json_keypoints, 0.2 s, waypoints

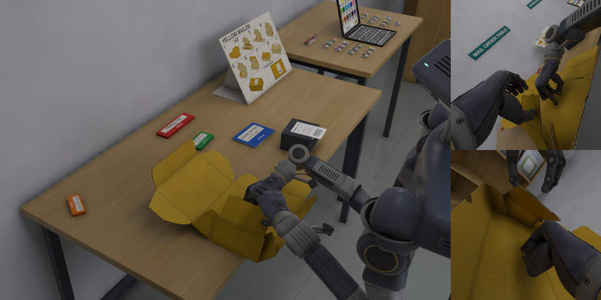R 503 -22 12, 13 43 -90, 26 86 44, 0, tips 21 44 80, 17 51 125, 6 44 75, -10 40 66, -22 39 60. L 443 42 122, 59 -26 -76, -51 61 -60, 48, tips 14 -18 124, 21 -81 125, 4 -81 125, -13 -81 122, -28 -83 109. Base. Camera -26 977 1040, 44 -70 -57, -84 -54 1
{"right": {"points": [487.8, -72.8, 119.3, 500.9, -30.4, 7.3, 506.0, -13.2, 16.2], "thumb": [21.3, 43.9, 80.3], "index": [16.7, 50.7, 125.3], "middle": [6.2, 43.7, 74.6], "ring": [-10.0, 40.2, 66.0], "little": [-22.3, 38.9, 59.8]}, "left": {"points": [371.6, 72.9, 213.3, 425.5, 63.0, 101.3, 460.2, 21.4, 142.3], "thumb": [14.5, -17.6, 124.5], "index": [20.7, -80.6, 125.0], "middle": [4.1, -80.6, 125.1], "ring": [-12.6, -80.7, 121.7], "little": [-27.5, -82.8, 109.3]}, "base": [0.0, 0.0, 0.000]}

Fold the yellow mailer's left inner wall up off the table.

{"right": {"points": [486.8, -70.7, 112.3, 499.6, -29.2, 0.0, 505.1, -12.1, 8.7], "thumb": [21.7, 44.3, 80.5], "index": [15.7, 53.6, 125.3], "middle": [6.4, 44.1, 75.2], "ring": [-10.2, 40.2, 66.3], "little": [-22.4, 38.1, 61.2]}, "left": {"points": [379.9, 56.3, 190.8, 425.4, 61.2, 74.0, 470.1, 18.3, 112.3], "thumb": [16.5, -12.5, 124.5], "index": [20.6, -80.7, 125.0], "ring": [-12.6, -81.3, 121.6], "little": [-27.5, -83.0, 109.3]}, "base": [0.9, 0.0, 0.000]}
